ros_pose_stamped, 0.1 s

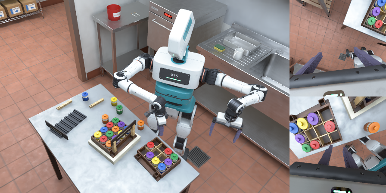R 430 9 131, -4 9 -100, -86 -52 -2, 42. L 433 378 249, 0 0 -100, -1 -100 0, 128. Base. Camera 1437 205 1406, -69 -22 -69, -33 94 4
right_pose: {position: {x: 0.4304, y: 0.0094, z: 0.1313}, orientation: {x: -0.870, y: 0.490, z: 0.038, w: 0.031}}
right_gripper: {position: 0.0416}
left_pose: {position: {x: 0.4325, y: 0.3782, z: 0.2485}, orientation: {x: 1.000, y: -0.004, z: 0.001, w: 0.002}}
left_gripper: {position: 0.1280}
base: {forward: 0.0000, left: 0.0000, turn_left: 0.000}

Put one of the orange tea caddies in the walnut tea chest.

right_pose: {position: {x: 0.4024, y: -0.0476, z: 0.1303}, orientation: {x: -0.853, y: 0.516, z: 0.066, w: 0.039}}
left_pose: {position: {x: 0.4324, y: 0.3781, z: 0.2487}, orientation: {x: 1.000, y: -0.004, z: 0.001, w: 0.001}}
